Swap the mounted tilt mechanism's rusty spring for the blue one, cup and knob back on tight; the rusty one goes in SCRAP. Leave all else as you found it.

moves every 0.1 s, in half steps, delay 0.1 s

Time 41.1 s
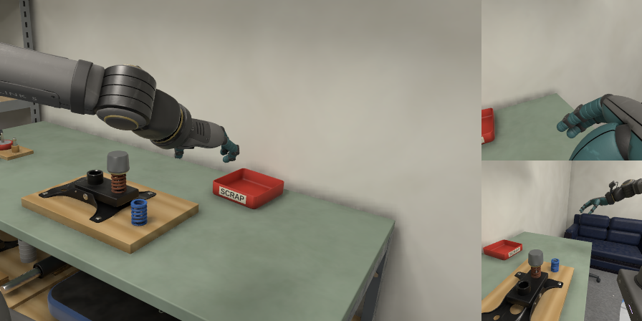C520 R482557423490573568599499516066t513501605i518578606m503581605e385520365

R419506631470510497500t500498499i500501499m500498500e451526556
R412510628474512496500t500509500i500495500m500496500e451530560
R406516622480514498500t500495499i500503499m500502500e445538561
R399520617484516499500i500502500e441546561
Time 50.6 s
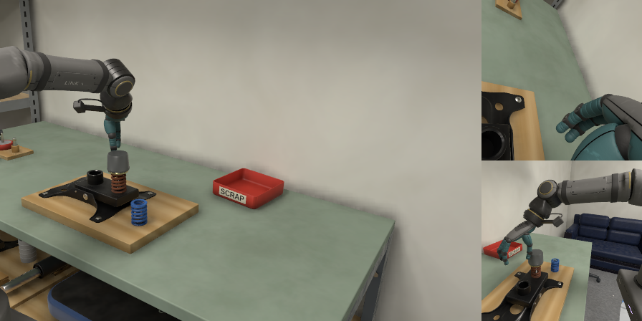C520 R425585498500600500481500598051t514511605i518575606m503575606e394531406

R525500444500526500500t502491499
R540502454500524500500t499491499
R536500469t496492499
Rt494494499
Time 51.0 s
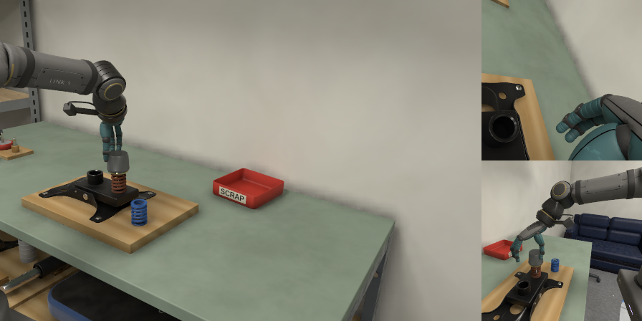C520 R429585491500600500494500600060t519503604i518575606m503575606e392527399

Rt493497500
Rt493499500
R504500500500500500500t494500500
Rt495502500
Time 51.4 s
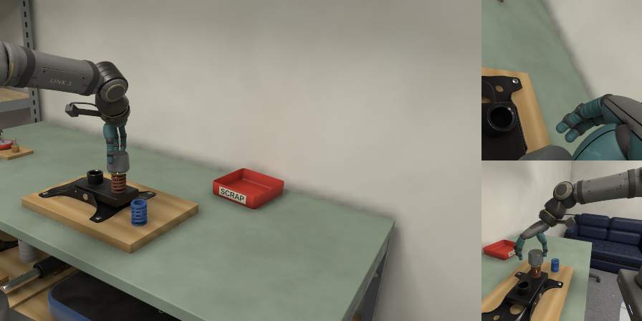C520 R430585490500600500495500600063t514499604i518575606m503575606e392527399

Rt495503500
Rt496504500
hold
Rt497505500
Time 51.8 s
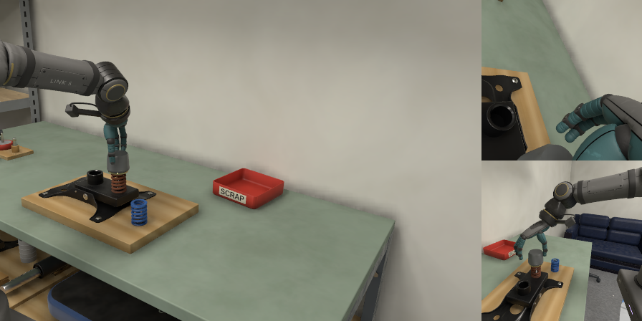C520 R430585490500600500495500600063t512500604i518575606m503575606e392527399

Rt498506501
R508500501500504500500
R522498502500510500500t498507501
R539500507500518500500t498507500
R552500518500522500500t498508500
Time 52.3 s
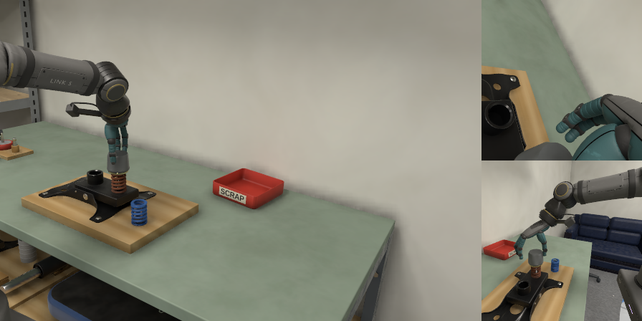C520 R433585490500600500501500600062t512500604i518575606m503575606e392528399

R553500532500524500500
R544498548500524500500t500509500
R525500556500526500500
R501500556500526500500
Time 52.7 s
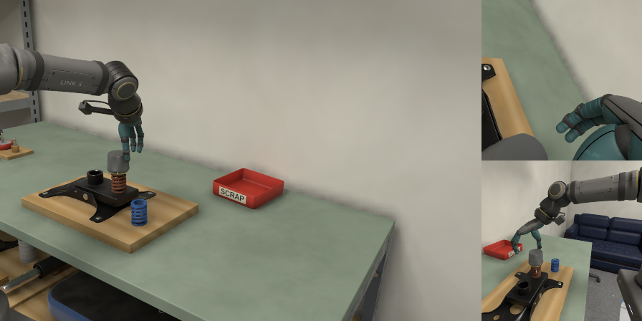C520 R439585495500600500512500599058t509505604i518575606m503575606e392532406

R478502546502526500500t503505500
R460500529502524500500t504503501
R452500508502524500500t505501501
R451498484500524500500t505498501
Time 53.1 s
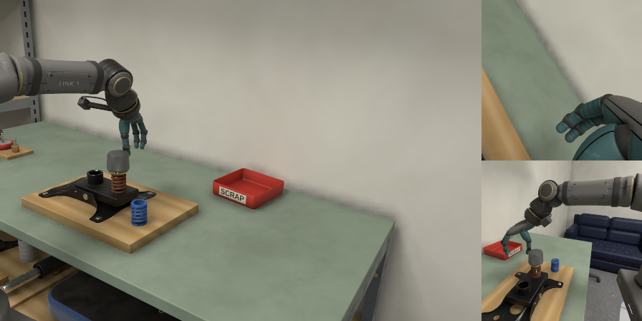C520 R435585501500600500525500597051t510511605i518575606m503575606e388537410

R461500463500526500500t505495500
R479500444500526500500t504492500
R503500436500526500500t501490500
R529498437500526500500t498490499
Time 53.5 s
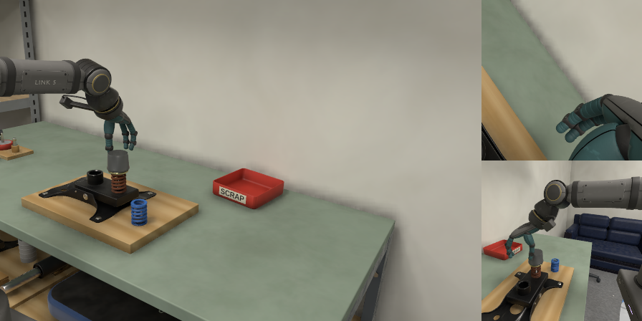C520 R430585495500600500538500592054t519509605i518575606m503575606e380536404

R550498450500524500500t495491499
R566500470500524500500t492494499
R570498494500524500500t491498499
R566500519500526500500t492502500
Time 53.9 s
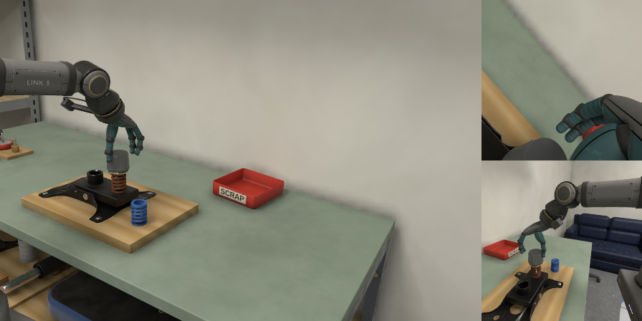C520 R437585489500600500550500586066t515497604i518575606m503575606e380535403

R551500538500526500500t494504500
R530500550500524500500t498505500
R504500552500524500500t501506501
R480500546500524500500t503506501
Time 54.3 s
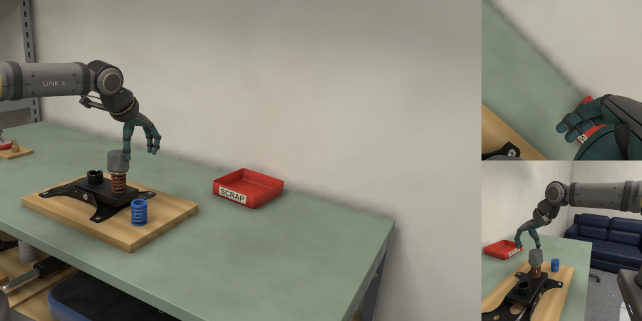C520 R444584495500600500562500579062t507501603i518575606m503575606e382541410

R460502531500526500500t505505501
R449502510500526500500t508502501
R447502486500526500500t508498500
R454502460500526500500t507493500
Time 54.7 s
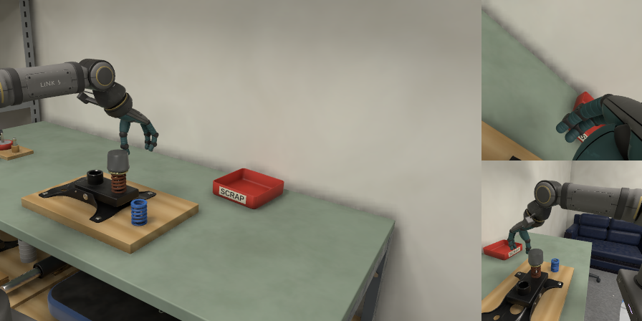C520 R437584499500600500572500570050t513513605i518575606m503575606e379546413

R473500442500526500500t504490500
R496498430500526500500t500490500
R521498434500524500500t496491499
R543498442500524500500t493493499
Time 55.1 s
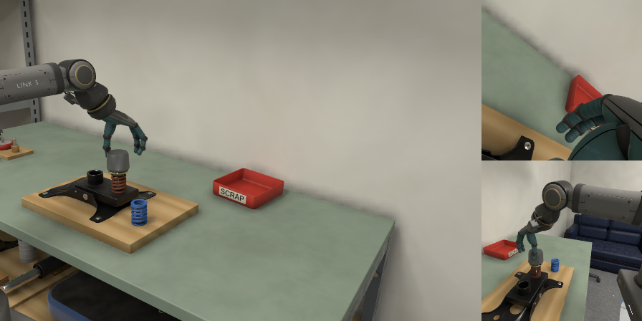C520 R434584490500600500581500559061t521501604i518575606m503575606e372547408

R559498463500524500500t492498499
R567498486500524500500t491502500
R565498511500526500500t493505500
R553500532500526500500t497507500
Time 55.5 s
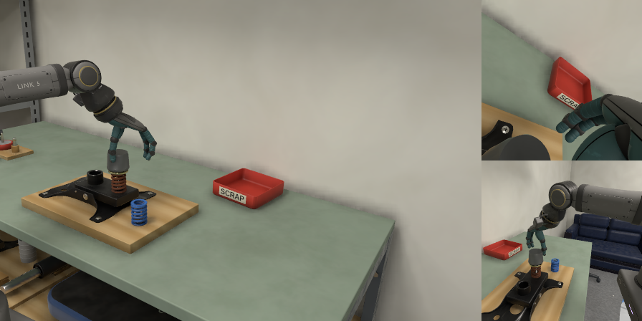C520 R443584486500600500588500548065t509498603i518575606m503575606e374548410

R530500546500526500500t501506501
R506500552500524500500t503506501
R482500546500524500500t506504501
R458502532500526500500t507501501
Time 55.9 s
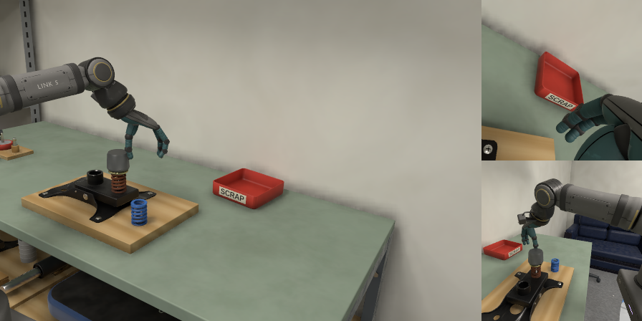C520 R446584493500600500593500536055t507507604i518575606m503575606e380552417

R445502511500526500500t508498500
R441502487500526500500t507494500
R449500462500524500500t503492500
R465498443500524500500t499491500
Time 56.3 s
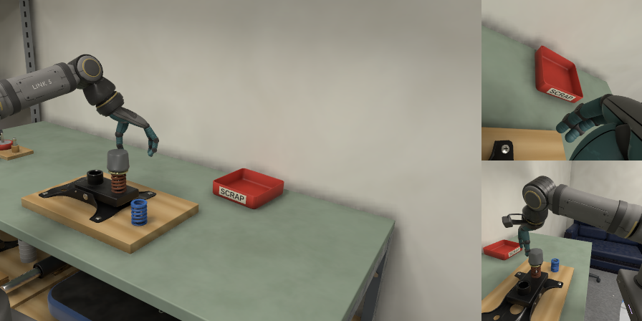C520 R438584494500600500597500523055t518508605i518575606m503575606e377555417

R488498433500524500500t497492500
R514498433500524500500t493494499
R537498441500526500500t492498499
R555498457498526500500t492503500e509508509
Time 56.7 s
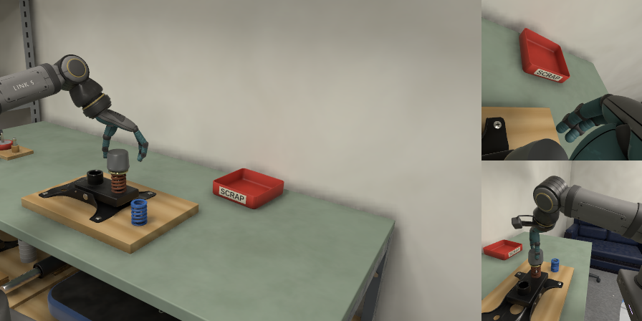C520 R437584484500600501600500510066t516496604i518575606m503575606e372555413

R562498479498526500500t494506500
R563498505498526500500t497507500
R548498528500524500500t501507501
R530498546500524500500t504506501
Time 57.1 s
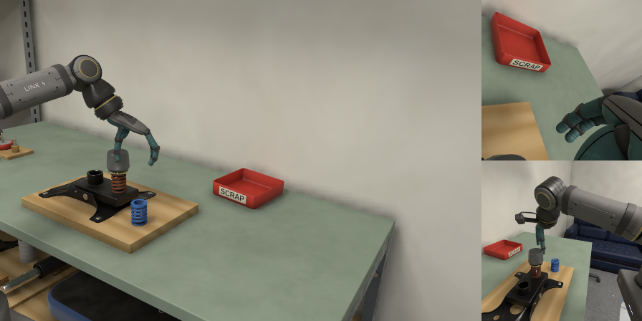C520 R445584482500600500600500496061t506502603i518575606m503575606e377557418

R506500552500524500500t506504501
R482502550500526500500t508501501
R461502535500526500500t508497500
R445502515500526500500t506494500e515502507
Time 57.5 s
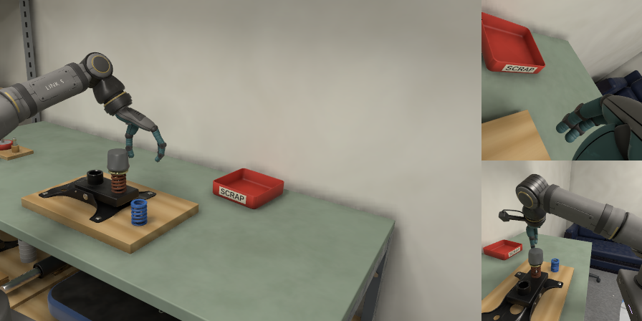C520 R445584490500600500598500483052t513510605i518575606m503575606e387559423

R440502497500524500500t503492500e494496497
R443504487500524500500t500492500e485494491
R452506482500522500500t497492500e483494491
R464510481500520500500t496494499e483494489
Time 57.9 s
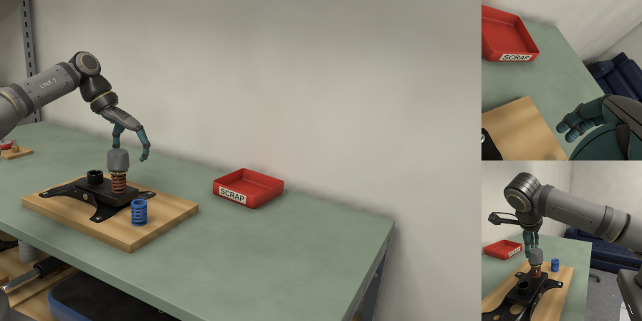C520 R436585489500600500595500470059t518503605i518575606m503575606e386559423

R476510482500514500500t495496499
Rt497501500
Rt498503500
R500500498500502502500
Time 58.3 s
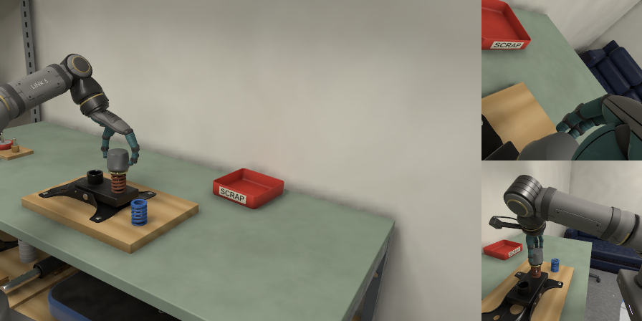C520 R433586487501600500593499464061t513501604i518575606m503575606e383558422

hold
hold
Rt500503500i500499500m500498500
R504498500t500509501i500493500m500492500
Rt500513501i500489500m500488500
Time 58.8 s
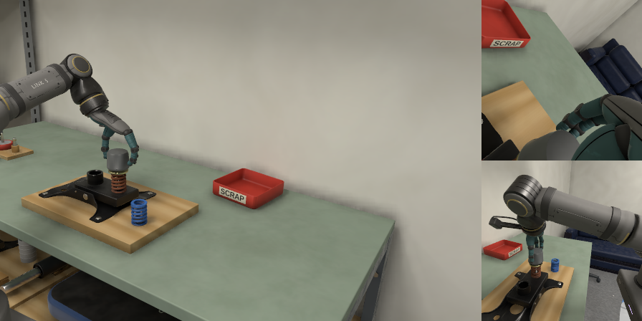C520 R433586487500600500593500463058t513504604i518575606m503574606e384558422

Rt500512500i500489500m500488500
R502498498t500497500i500490500m500494500
R504498498500496500500t500497499i500498499m500498499
R502500498500472500500t501509499i500494499m500496499
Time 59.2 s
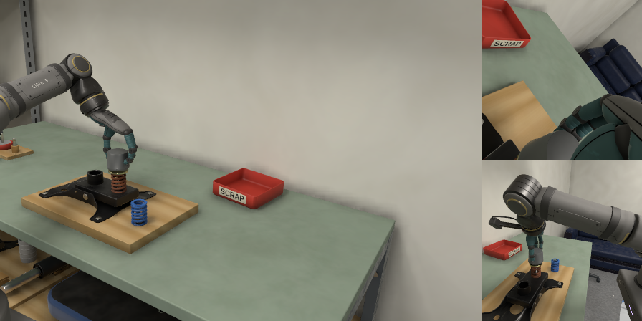C520 R433586487500600500593500463043t513509605i518564606m503564606e384558422

R500500500500442500500t501523496i499489497m501494498
R498500500500406500500t502531493i499483496m501492498
R500498500500382500500m501491498
R500498500502364500500t501530492i500480495m500488497
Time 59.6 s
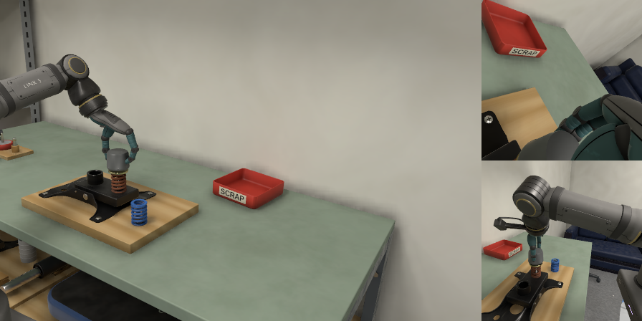C520 R432586487499600500600501494039t513511604i517563605m504563605e374553414

R500498500502356500500
R500500498502352498500
R500502498500352498500
R500502496500350498500
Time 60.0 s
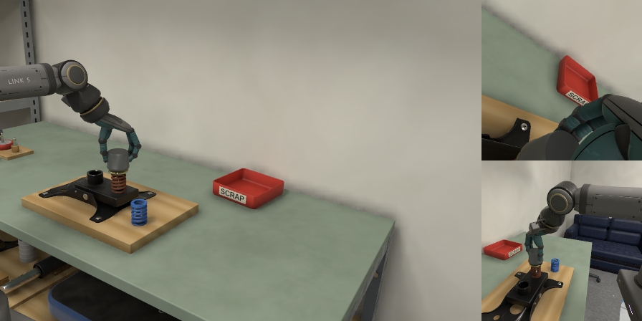C520 R432586487499600500576501565039t514511605i518563605m503562605e376535399

R500502496500350500500
R500500496502350500500
R500498496502350502500e608484519
R502498496502352502500e563524563
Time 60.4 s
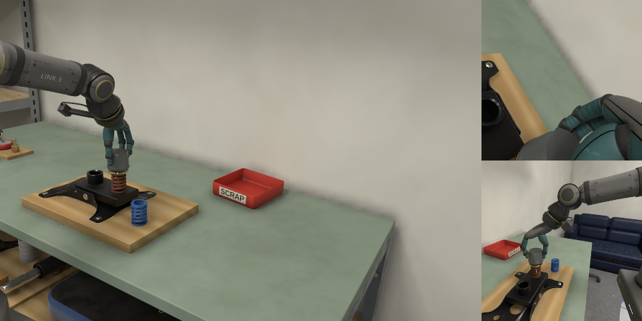C520 R431586487500600498507502600039t514512604i518564605m503563605e399523394

R504498498502356502500e536554595
R504498498502368504500e529570604
R506498498502388504500e526574596
R506494498500422504500t500528493
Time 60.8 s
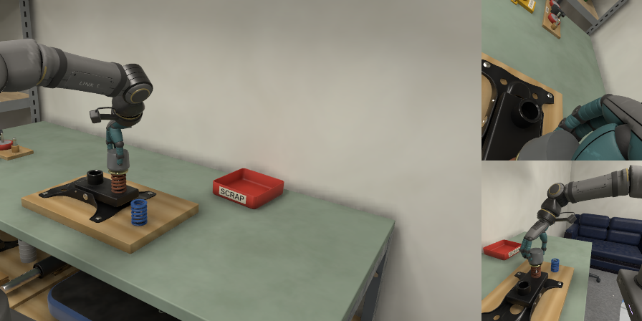C520 R431586487501600500437501578039t514512604i519563605m503563606e404531408

R504492498e509538541
R504492498
hold
hold
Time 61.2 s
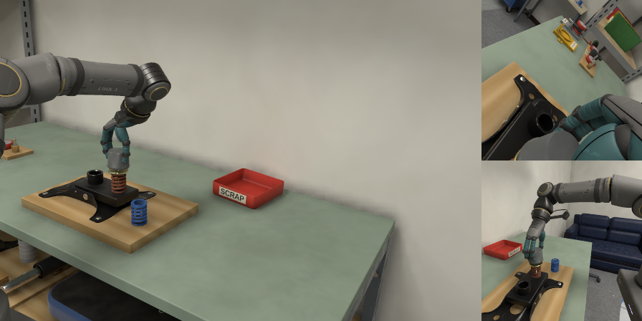C520 R431585487500600500420500559039t513512604i519563605m503563606e405536413

R504496500500500500500
hold
hold
R502492500
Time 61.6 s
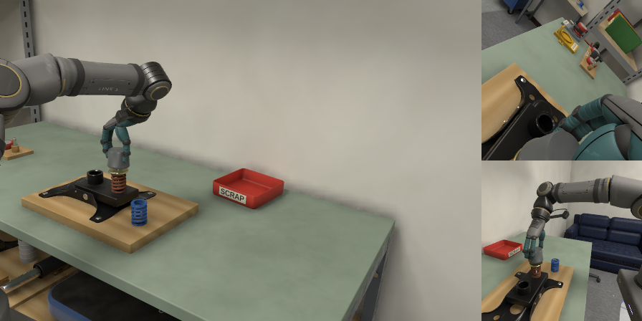C520 R431585487500600500419500559039t512512604i519563605m503563606e405536413

R504486500500502500500
R510476499500512500500
R522470498500528500500
R542476500500560500500
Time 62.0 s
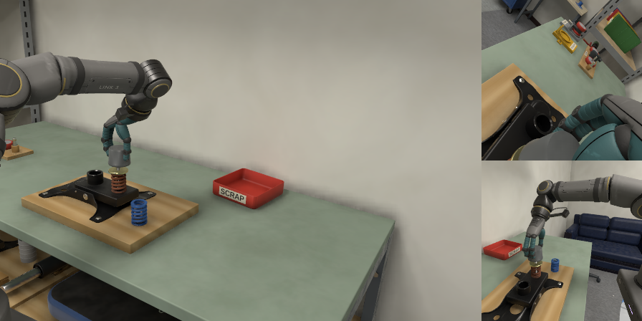C520 R432583487500600500421500561039t512511604i519563605m503563606e405535413

R562488501500588500500t503529493
R576502502500610500500
R584508501500620500500
R587510503500624500500
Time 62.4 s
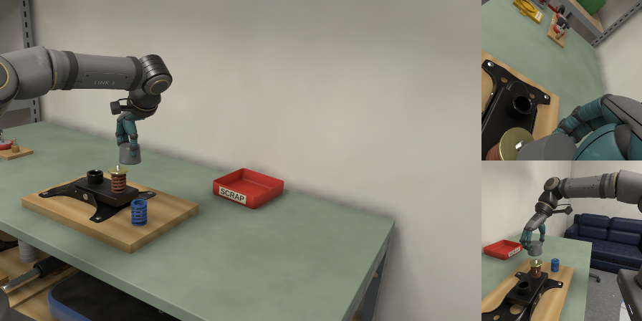C520 R441581487500600499456500590038t512512604i519562605m503563606e400532409

R589510503500626498500
R587512503502626498500
R583518503502626498500
R568534502502626498500
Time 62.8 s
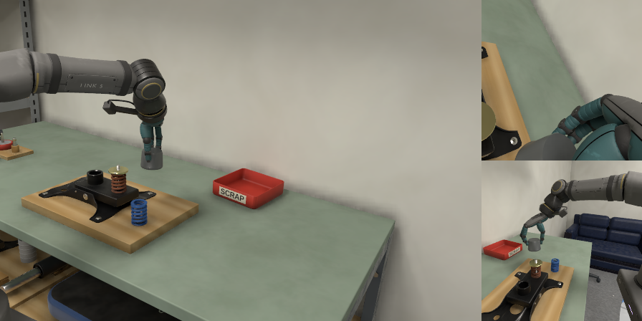C520 R454583487499600499521501598038t512512604i519562605m503563606e392536411

R554556501500626498500t504529492
R536582501500626498500
R522602500500622498500e460624553
R512608499500602498500e477600540
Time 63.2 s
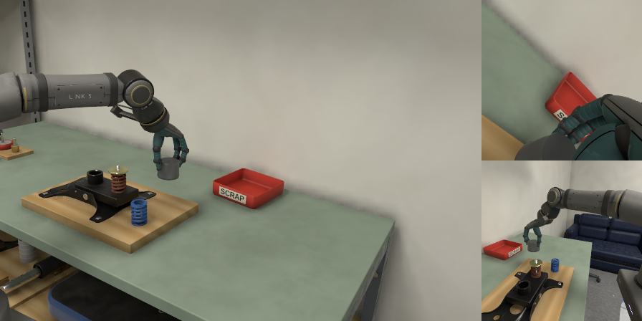C520 R463594488499600499583501556038t513512604i519562605m503562606e384552419

R506602498502576498500e492566527
R504580498502546498500e499532512
R502556498e500514506
R502532500e502504502
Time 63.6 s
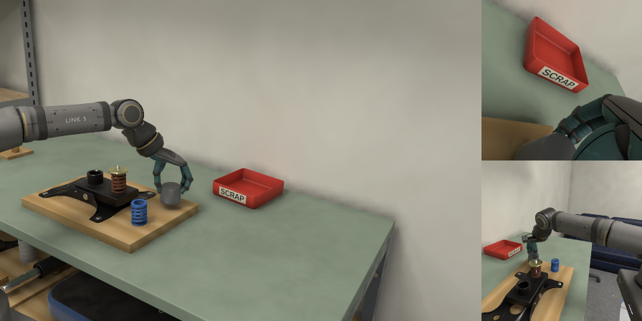C520 R463607487500600500596500527038t514512604i519562605m503562606e383561422

hold
hold
hold
hold
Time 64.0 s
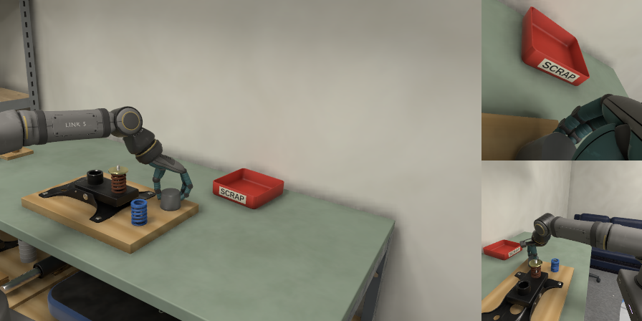C520 R463609488501600501597499525039t514511604i519562605m503562605e383560422

Rt501515498i499491498m500494498
R502508498t500501500i500500501m500499500
Rt500499500i500501500m500501500
R500506498t500499500i500502500m500502500
R500494500t500499500i500502500m500502500
R500478500t500498500i500503500m500503500
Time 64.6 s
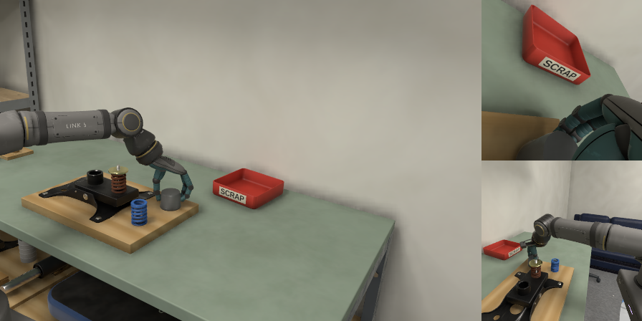C520 R463609487500600500597500525044t514508604i519565605m503564605e383561422

R502462500t500494500i500509500m500510500
R502448498502502500500t500490500i500513500m500514500
R502428498510512499500t499487500i499517500m500517500
R496410496522524496500t499486499i499516499m500517500
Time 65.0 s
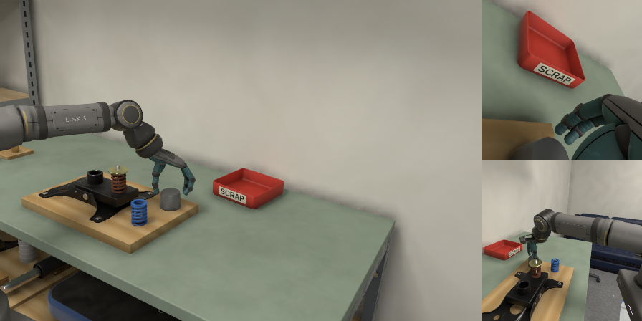C520 R463603487501600501597499524066t513499605i519578606m503578605e384558422

R481400490536540495500i499511499
R460402483548552492500i500506499
R434420475553558492500e415504449
R407446470555562489500e402508432
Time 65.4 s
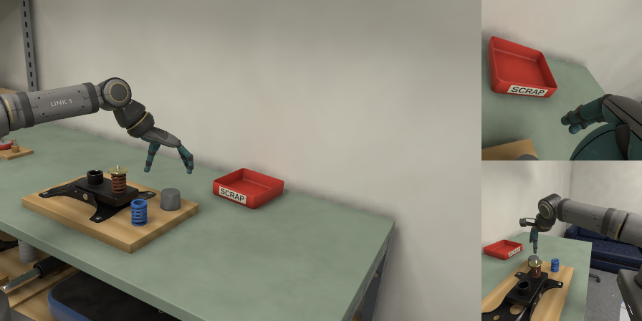C520 R459588486507597522600493499081t512490603i518589604m503589605e376557417

R389468467555562489500e399510420
R379484464555562489500e402518412
R377500464555560489500e412526413
R379514464551556490500e427528418
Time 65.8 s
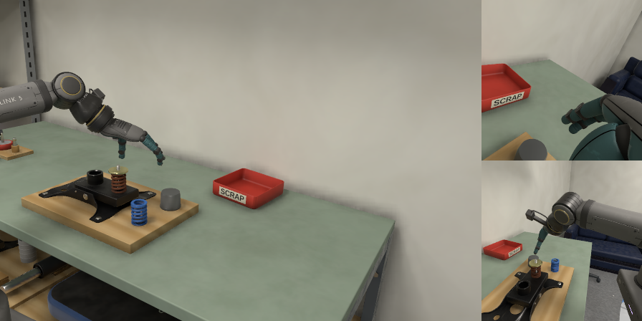C520 R441583482523586545593493464081t512490603i518589604m503589605e361559404

R395524471542546493500e444526430
R418528477530534496500e464518449
R451522486518522497500e479510470
Re491506487
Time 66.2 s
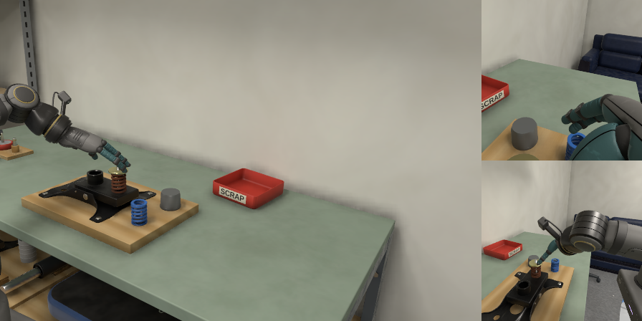C520 R427586478537575555583499445081t512490603i518589604m503589605e353562395

hold
hold
hold
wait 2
R511518513t500502501i500493501m500498500e509490511
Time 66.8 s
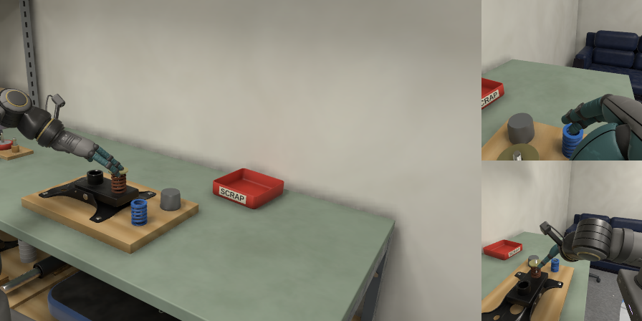C520 R426587478539574555582500443081t512490603i518589604m503589605e353563394

R520536526t500508501i500488501m500492500e518482521
R529554540t500511501i500485501m500488500e529476536
R532558544t500512501i500487500m500488500e534478541
R527548538i500488500m500488500
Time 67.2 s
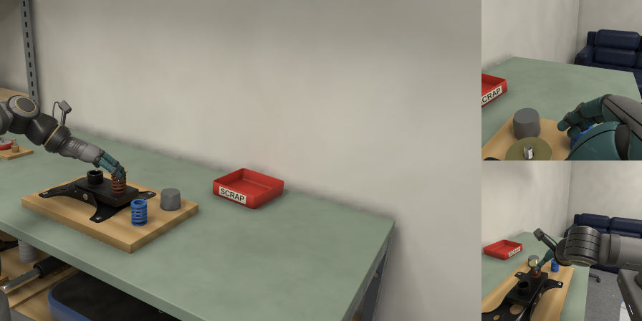C520 R429594483539574555582499443065t512499605i518574605m503578605e357560399

R520534526t500506499i500488500m500488500
R513518515t500503498i500488500m500488500
Rt500507499i500489500m500488500
Rt500511500i500495500m500488500
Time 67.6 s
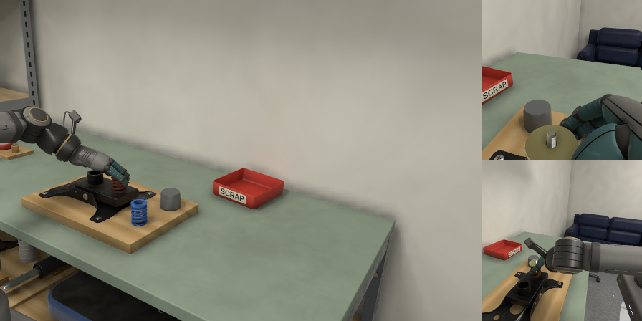C520 R432598486539574555582499443043t513506604i518560605m503564606e359560402

Rt500512500i499500500m500494500
R500500500t500511500i500501500m500496500
Rt500500499i500497499
Rt501505499i500491498m501495498
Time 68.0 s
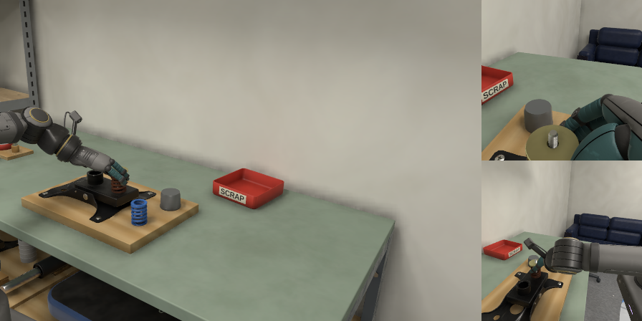C520 R432598486539574555582499443032t513515605i518560605m503559606e359560402

Rt501513497i499486497m501492497
R502496500t501518496i499486496m500492497
R500492500
R500484500t501520496i500486496m500491498
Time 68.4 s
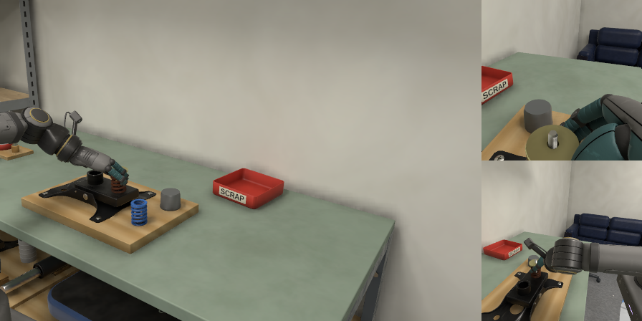C520 R432598486539574555582499443029t512516604i517557605m503558605e359560402

R500474500t502519496m501491497
R500464500
R500458500
R502448500
